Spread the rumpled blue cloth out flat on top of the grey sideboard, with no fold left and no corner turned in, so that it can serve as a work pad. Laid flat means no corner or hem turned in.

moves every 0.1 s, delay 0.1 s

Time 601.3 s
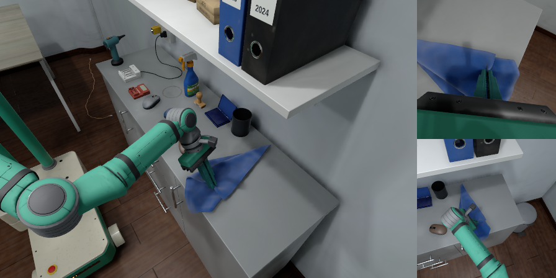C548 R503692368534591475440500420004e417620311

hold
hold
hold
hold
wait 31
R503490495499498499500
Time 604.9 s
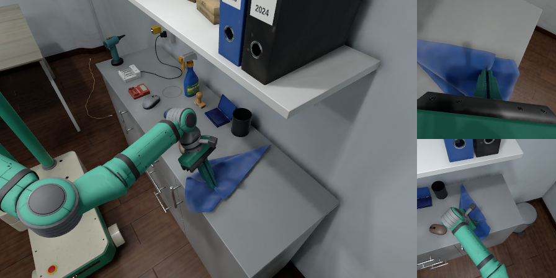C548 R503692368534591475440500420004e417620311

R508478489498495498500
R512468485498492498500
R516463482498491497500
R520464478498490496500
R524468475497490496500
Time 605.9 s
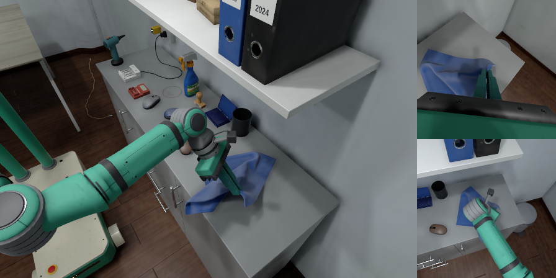C548 R525667345551584480467497405004e415603297

R538503471496490495500
R538510475496490495500
R538517479496490495500
R538524484496491494500
R536528487495491494500
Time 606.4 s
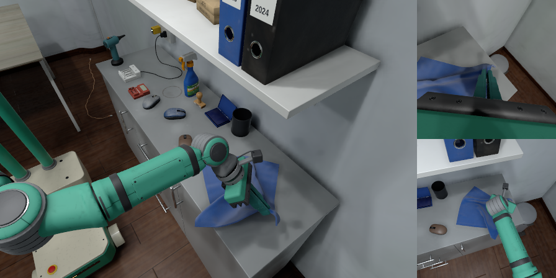C548 R546671330561578484484492402004e416606301

R533531494495491495500
R530530494496492495500
R522527496497494496500
R516519496497496496524
R508511498
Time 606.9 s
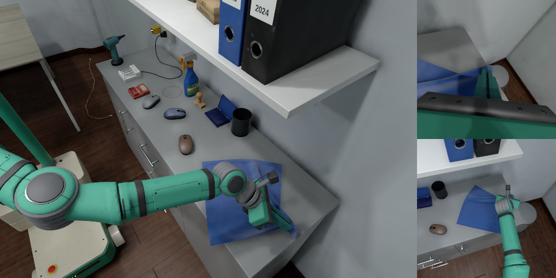C548 R561686327568572487497485401004e421614316

R502504500499499499500
hold
R500500503
hold
R500500501
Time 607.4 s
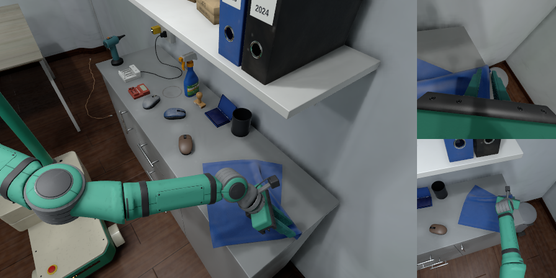C548 R563688327570571487498484401028e421615316

hold
hold
R500488499
R498477500500499501511
R488472502500496502500
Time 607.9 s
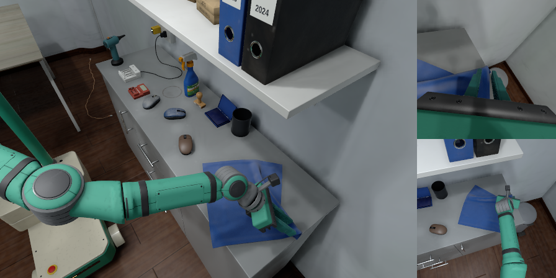C548 R562683327569571488499484401039e421612314

R476475506500493503517
R465477508501491504500
R458481513501488506516e479484456
R455481513500487507500
R454481514500487507517
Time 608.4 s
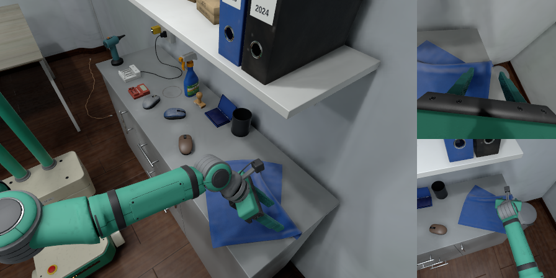C548 R544671332565576499518484403072e411604291

R454482514501487507500
R454482514501487507516
R454481514500487507500
R454481514500487507515
R456482513501488507500
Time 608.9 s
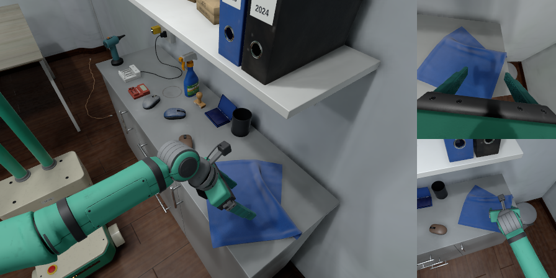C548 R519661339555582513541487410120e400596276

R459483512501489507508
R468487510501490506500
R477491508500493504500
R488495505500496503500
R496498502
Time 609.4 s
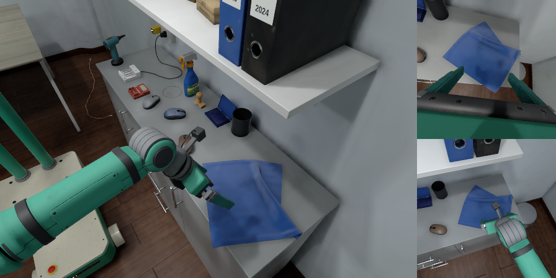C548 R504654344546586520555490417128e394591270

hold
hold
R509504506501504498496
R519509512502507497488
R528515517502510496500
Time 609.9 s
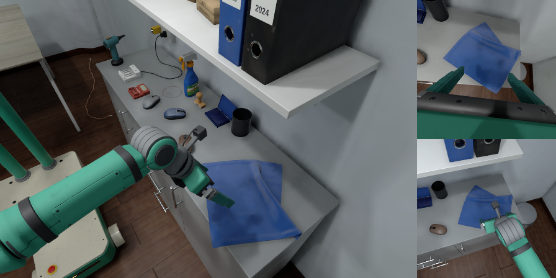C548 R508656346548585520551491414116e397593273

R534518520503512494492
R537519524503513493500
R538519523503514493492
R539519524503515493500
R538520523503515492493
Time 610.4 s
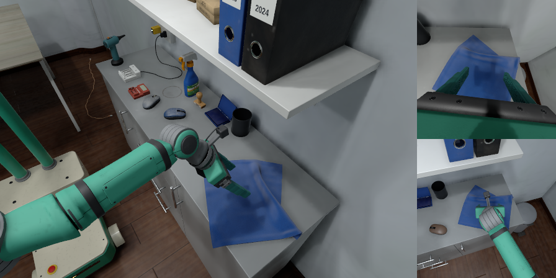C548 R527667358560579511527492404100e410603289

R538519523502514492500
R538519522502514492492
R537519523503514492500
R537519522503514493493
R537518522502514493500
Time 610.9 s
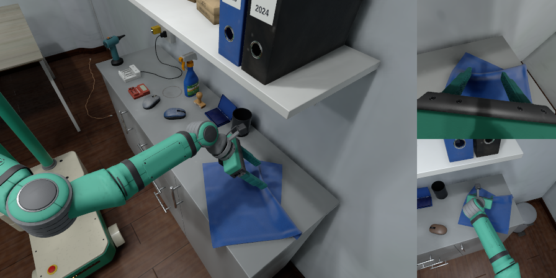C548 R548677371570571498501496400078e421614315

R536518522502514493495
R529517518502511494500
R521517513502508495500
R513516507501505496500
R506517504
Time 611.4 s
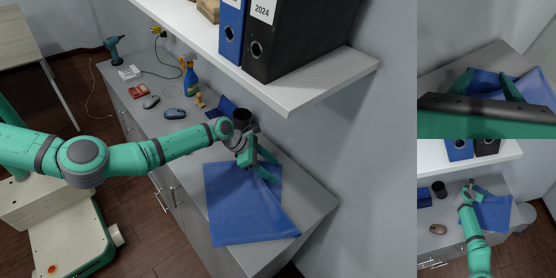C548 R561687379575565487483500401073e425619342

R502517500500501499500
R501516500e500502510
R500509500
hold
hold
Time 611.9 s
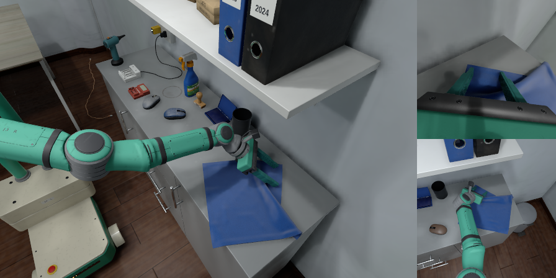C548 R562692379576564487482500402073e425620346

hold
R501502505500496500500
R502502510500491500500
R503503516500487501500
R503503520500484501500
R501503522501483501500
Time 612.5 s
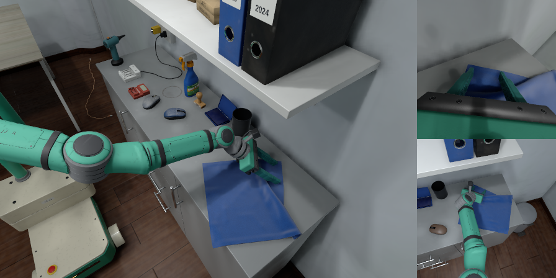C548 R564693385577564499499499400073e425620344

R498502524501483501500
R498502517500486500500
R498502512500490500500
R498502505
R499502501
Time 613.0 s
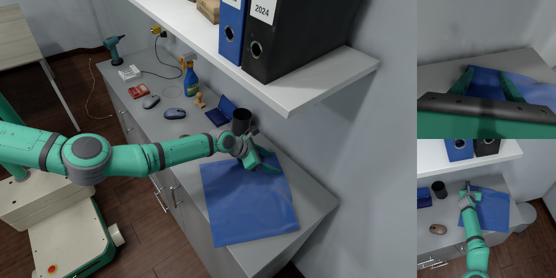C548 R563692393576564515520499402073e425620343

hold
hold
R500502491
R501502483500501500500
R502502476
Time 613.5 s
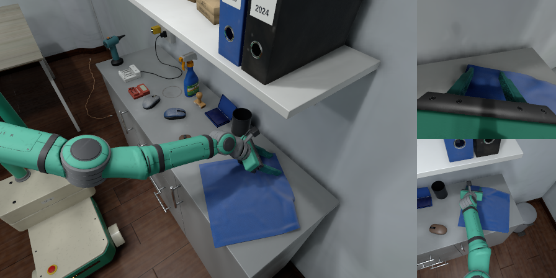C548 R563692390576564515520500402073e425620340

R503502474500501499500
R503502472501502499500
R503502473501502499500
R503502476
R502502481500501500500
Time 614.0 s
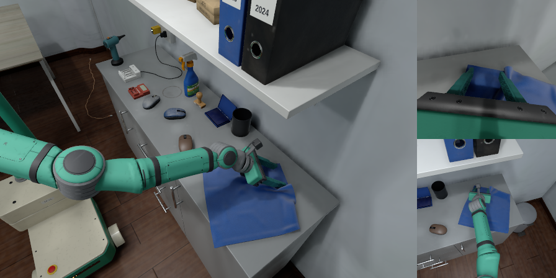C548 R565692377577562514518500402073e423621333

R501502489
hold
hold
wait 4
R497502508500500501500
R494503518500499501500
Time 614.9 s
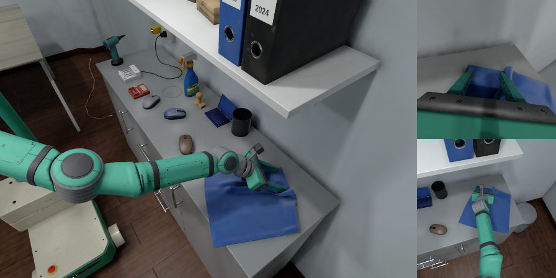C548 R565692375578562514517500401073e423621332

R492503527500498502500
R491502528500498503500
R489502530499498503500
R487502529499497503500e502497505
R485502527500497503500e501497501
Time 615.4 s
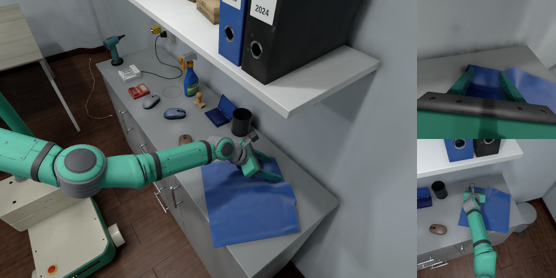C548 R560692389575564516521499402073e424621335

R484502525500497503500e500498499
R485502522500497503500e500499499
R487503517500497502500e500500499
R492502509
hold
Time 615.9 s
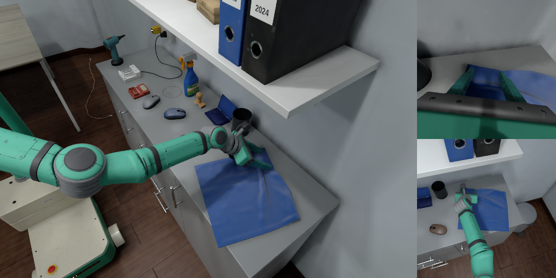C548 R554693399573566519525500403073e424620334

hold
R499491501
R499480498500500501495
R501476488
R502480476500501501490
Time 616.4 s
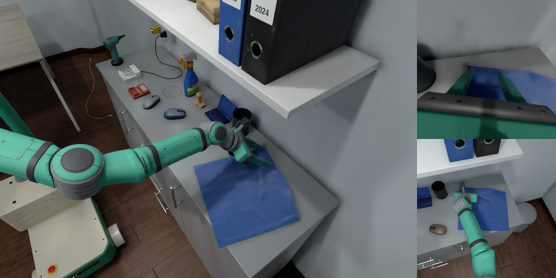C548 R554686397572567519525500403068e424617331

R503488463500502501500
R503496455500502501493
R504500451500503501500
R504500451500503501494
R504500451500502501500
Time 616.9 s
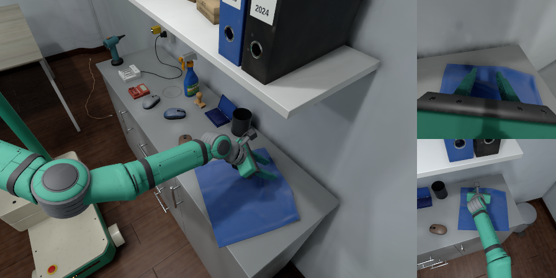C548 R556683374572568515521500402050e421615317

R504500450500503501493
R504500450500503501500
R505500451500503501494
R505499452e495494486
R504499457499502501500
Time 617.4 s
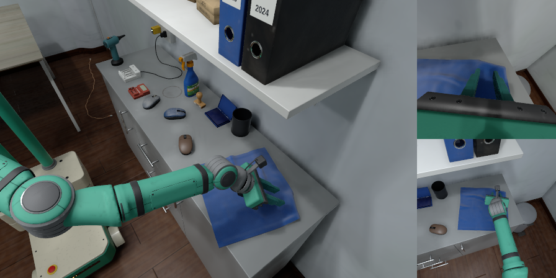C548 R558683347571569512516501401037e418614308

R502499464499502501500
R501501477500502500500
R501501487
R501500496500500500497
hold
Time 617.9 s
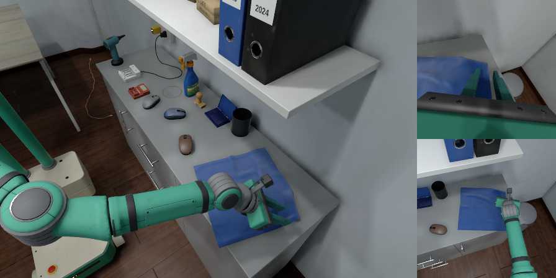C548 R559683336571569510514500401034e417613305

hold
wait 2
R501507499
R501513498
R502516498
R502515497
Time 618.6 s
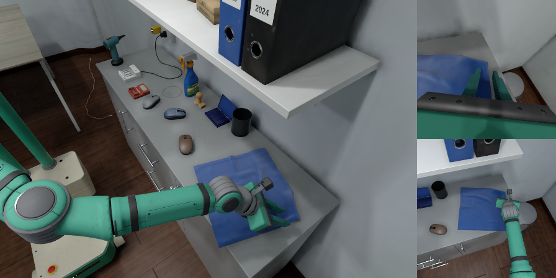C548 R560688335571569510514500401034e417616307

R502516498
R502514498
R501508498
hold
hold
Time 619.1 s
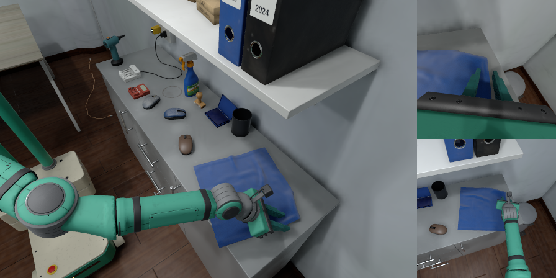C548 R560693334571569510514500401034e417619310

R500502500500501500466
hold
R500502500499500501500
R499502499
hold
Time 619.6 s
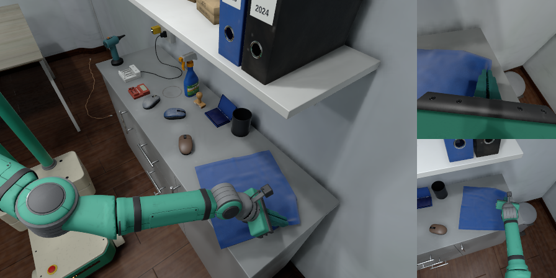C548 R561693335571569510514500401003e418618311

hold
hold
R499492500499499498500
R499482500499499496500
R498474500500499495500
R498472501500499495500
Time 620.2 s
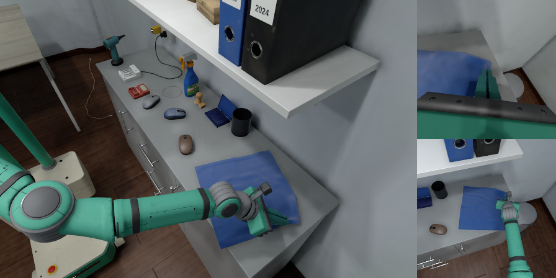C548 R560688334574567510514499401003e415616305

R499476500499499495500
R500481502499499496500
R500488502500499497500
hold
hold
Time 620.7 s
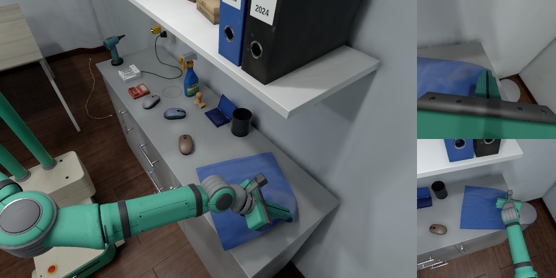C548 R560678335578561511516497401003e413615299

R500500500
R500500499
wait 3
R499490506501500498500
R498480512502501495500
R498474516502501493500
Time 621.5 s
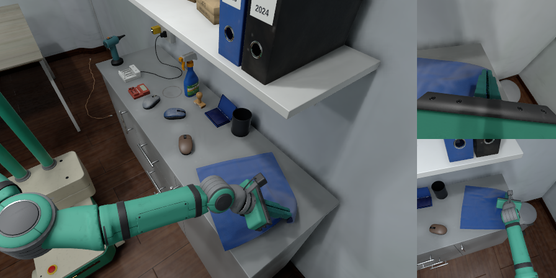C548 R559675336580560511515498401003e412615297

R497474517502501493500
R490483511502503494500
R483496501503505495500
R478507491503506497500e479525485
R477515486502506499500e480523486
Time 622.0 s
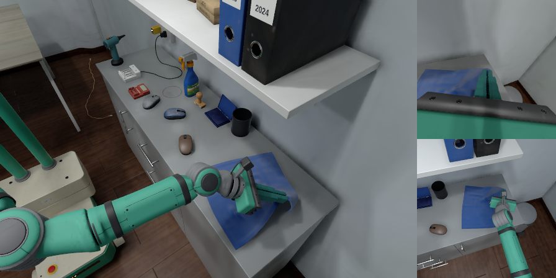C548 R554667342586551509509501400003e405624292

R480520484501506501500
R483522485501505502500
R487524485500505503500
R489524488500505504500
R491525487500505505500
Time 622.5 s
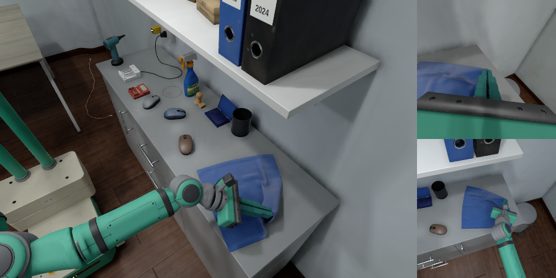C548 R544679333585553501500503400003e397633289

R492524486500504504500e497505500
R492522487500504504500
R493517490500504503500
R496510494500502502500
hold
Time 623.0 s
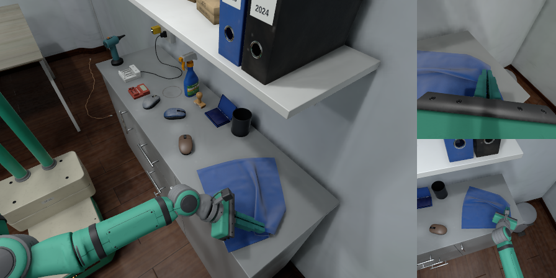C548 R540690327581558496493503400003e395636289

hold
hold
R510500493498500501500
R519500485496499501500
R524499479495498500500
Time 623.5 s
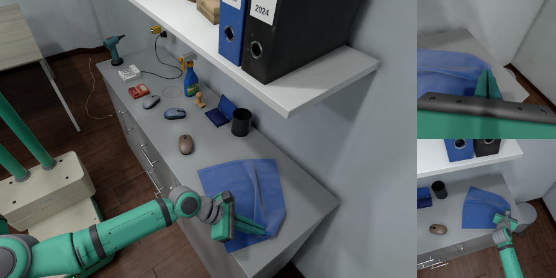C548 R543690325580559495493501400003e399633290

R525499476494498500500
R525500474494498500500e518481511
R523500473494498500500
R520501470494499501500
R517501470495499501500
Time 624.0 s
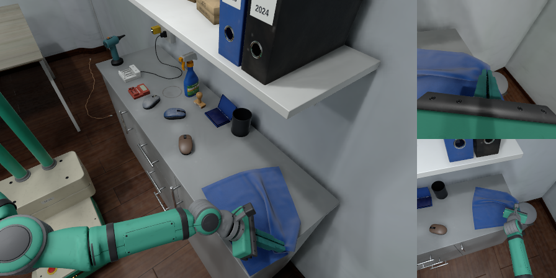C548 R556690311581559492497491400003e408624296

R514501473495499500500
R510500479496499500530
R505500489
hold
hold
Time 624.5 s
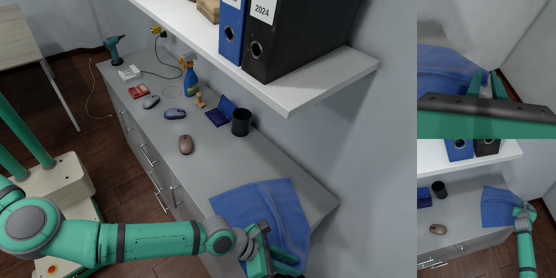C548 R561691300580559490499485401033e412621301

R500500500
hold
hold
hold
hold
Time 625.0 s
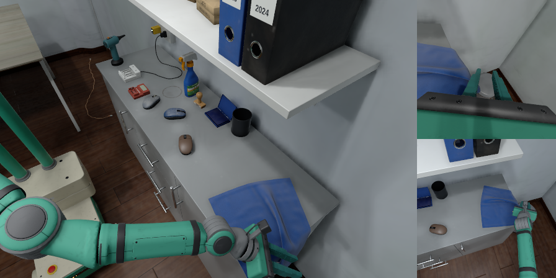C548 R561691300580559490499485401033e412621301

hold
hold
hold
hold
hold
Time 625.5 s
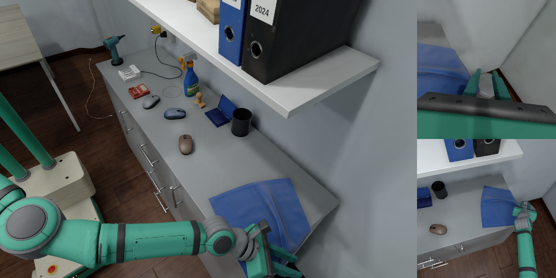C548 R561691300580559490499485401033e412621301

hold
hold
hold
hold
hold
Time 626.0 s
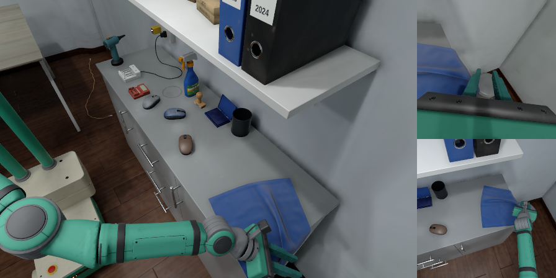C548 R561691300580559490499485401033e412621301

hold
hold
hold
hold
hold
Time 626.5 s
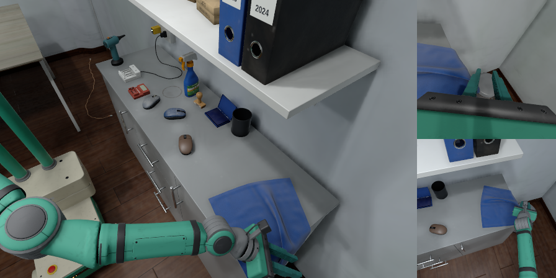C548 R561691300580559490499485401033e412621301

hold
hold
R500487502
R501476507500500500504
R502473517501500500500
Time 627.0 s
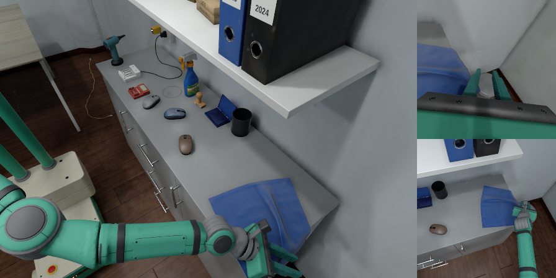C548 R562687301580559490499485401033e411619298

R502480529502500501506
R503489540503501501500
R505498550503501500506e510499518
R505504555504500500500
R504503552504501501506
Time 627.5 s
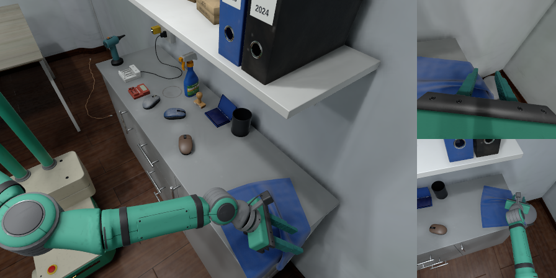C548 R563680321580560492498489401049e415617305

R504503551504501501500
R504503553504501500505
R503503551504501500500
R503504549503500501504
R503506541503500501500
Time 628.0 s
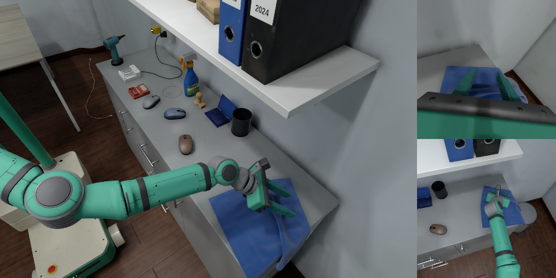C548 R565682349579561495497497400064e421619320

R502510533503501500500
R501514520
R501517510
R501518503
R500518501
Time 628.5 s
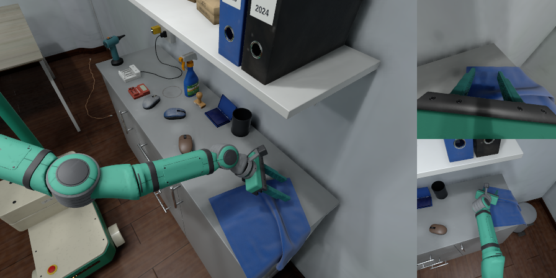C548 R566689362579562497496500400064e422623331

R500510500
R499503499
hold
hold
hold
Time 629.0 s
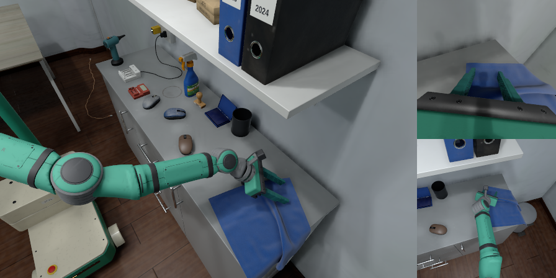C548 R566692362579561497496500400064e422624331

R500502501
R500502503500498501500
R499502509500494501500
R499503514500491501500
R499503522500487501500
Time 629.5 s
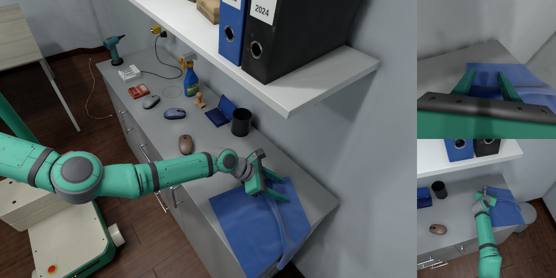C548 R566693365579561501502500400064e422624332

R497502528501485500500
R495502530500486500500
R494502531500488501500
R492502533500489501500
R491502531500490501500
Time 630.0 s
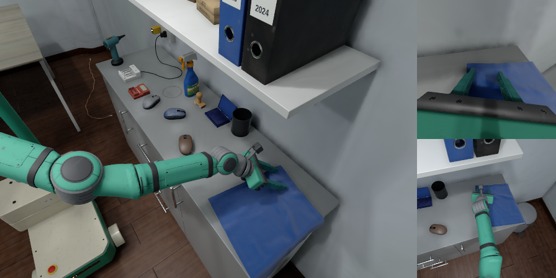C548 R564692379577561519524500403064e422623332

R491502530500491501500e502497504
R490502530500491501500
R489502529500492501500
R488503529500492502500
R487503529499492502500
